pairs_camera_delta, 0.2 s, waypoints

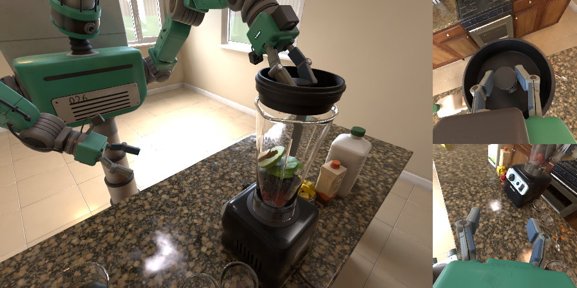R -231 49 601, 88 35 33, 10 54 -83, 85. L 148 -108 386, 40 90 -16, -84 29 -46, 40. Base. Camera 1537, 1 -84 -54

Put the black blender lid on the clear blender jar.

R: position x=+0 y=+0 z=+0 grip=-1 | L: position x=+0 y=+9 z=+7 rotation rx=-0.1 ry=+0.0 rz=-0.1 grip=-9 | base forward=+0 left=+0 turn_left=+0.0
